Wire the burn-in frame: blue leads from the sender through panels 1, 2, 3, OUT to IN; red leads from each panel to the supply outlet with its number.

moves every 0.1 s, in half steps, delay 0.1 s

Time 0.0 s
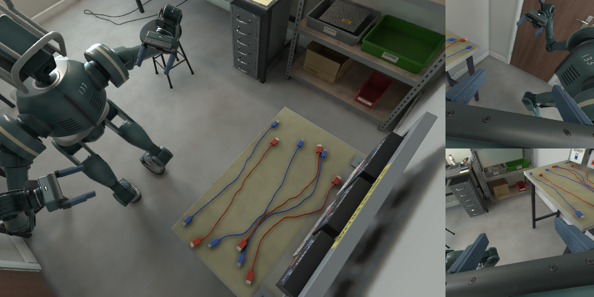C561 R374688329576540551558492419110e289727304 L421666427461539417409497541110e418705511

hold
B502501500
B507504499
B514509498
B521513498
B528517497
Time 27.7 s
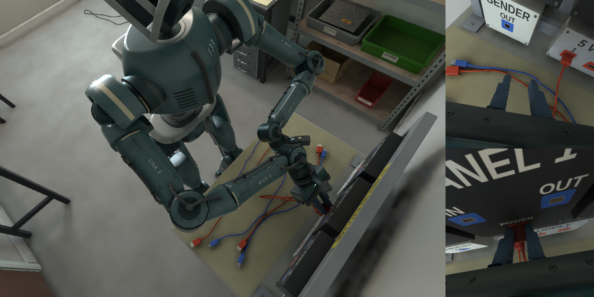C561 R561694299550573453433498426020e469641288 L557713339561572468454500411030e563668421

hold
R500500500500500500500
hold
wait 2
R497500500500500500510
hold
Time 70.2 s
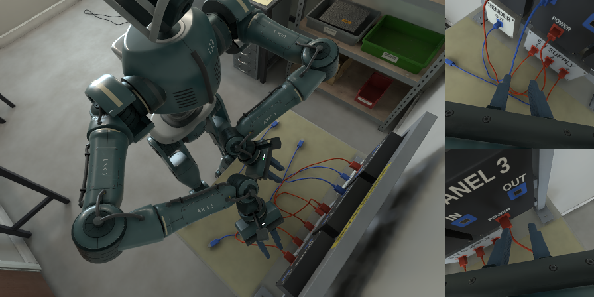C561 R518684269532575442412500452030e436613272 L530684327563576484476500403030e553620376

R472506503501536501500 L519460561501472499500e499432518
R473512504501536501500 L522478555501472499500e497446517
R472518506499538501500 L523496551500470500500e500466514
R470522507499538501500 L526510545500470500500e507492513
R469526512500536500500 L529524542500470500500
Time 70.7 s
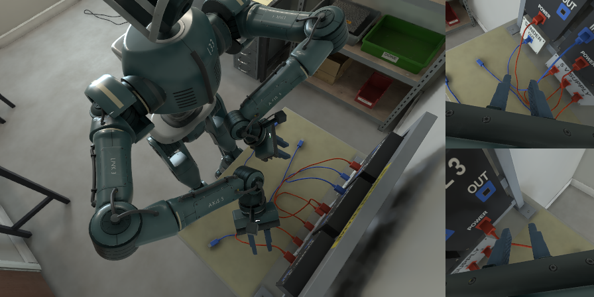C561 R510686270510575435401500484030e442615274 L535677342565576501502500400030e553603381

R466530514501536501500 L530536541500470500500
R465530516501536501500 L531540542500470500500
R463532517500536500500 L534544542501472499500
R459534519500536500500 L536546546501472499500
R456534519500536500500 L536544546500472500500
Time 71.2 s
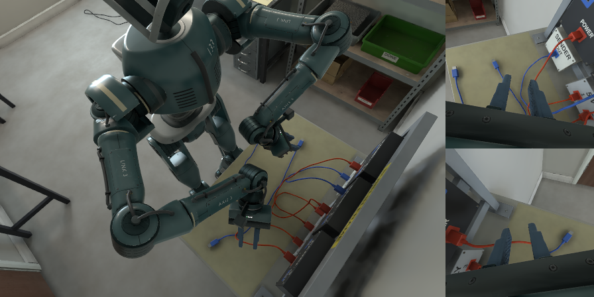C561 R500694275488575435402500519030e448621275 L544688354563575520530501405030e559609385

R453534519501538501500 L536542549500470500500
R453534519501538501500e506524503 L534542551500470500500
R455536517500536500500 L534542551499470499500
R456538516500536500500 L533542549499472499500
R456542516501538501500 L529548545500472500500
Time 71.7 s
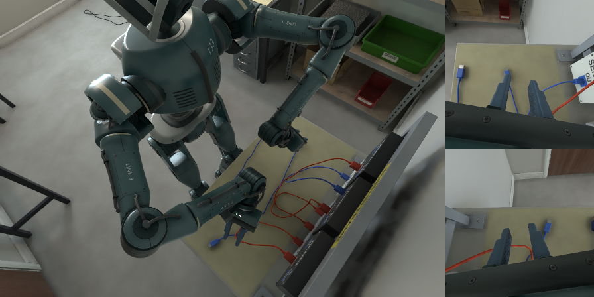C561 R488704280466575443414500551030e449629275 L554700368555575537556500417030e566616393

R459544513501538501500 L527550541500472500500
R463550512500536500500 L524556538500472500500
R466554509500536500500 L521560535500472500500
R470554507501536501500 L519562530500472500500
R475550506500532500500 L516560524500474500500
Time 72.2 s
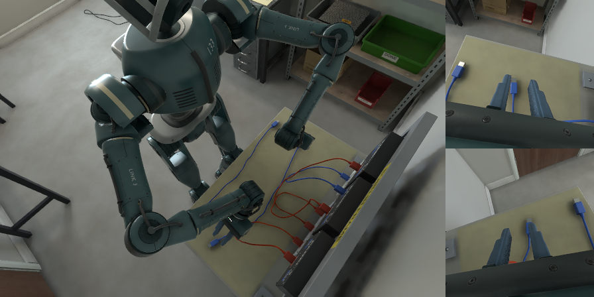C561 R477717283448575458437500578030e447639276 L561715378543575551576500435030e570627400

R482538504500524500500 L510546515500482500500
R489524503501514499500 L507530510500488500500
R494512500501506499500
R499502499500502500500 L501504501
hold
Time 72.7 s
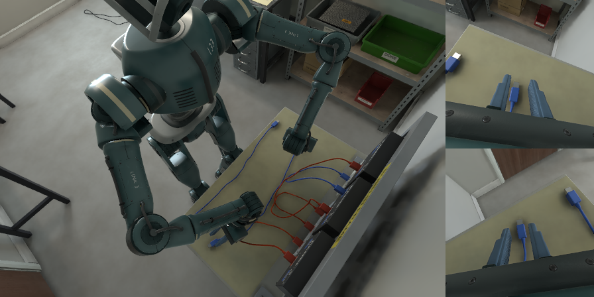C561 R473725284442575467451500587030e445645276 L563724381536575556584501446030e570634402

hold
R499506499 L496506496
R494514497 L493514490
R491524494 L490524487500498500500
R490532493 L490530487
R493534496e504510504 L493532493
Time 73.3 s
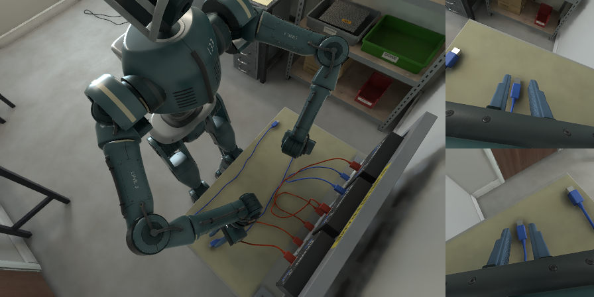C561 R472727283442575467451500587030e445647277 L562727380535575556584501446030e568637400

R496530499 L497530497
R499522499 L500522500
R499514499 L500514500e499514504
R500506500 L500508500e500512506
R500502500
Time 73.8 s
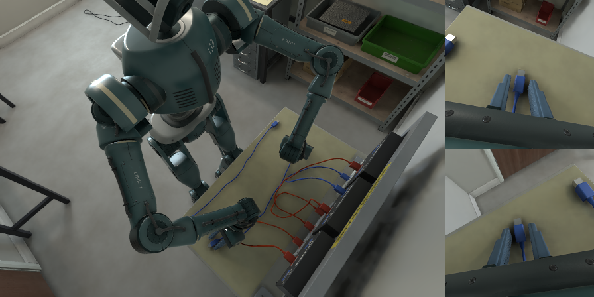C561 R471734282442575467450500587030e446649278 L561734379535575557585501447030e567642398

hold
R500500500500500500477 L500498500499500499477
hold
L500500500500500500500
hold
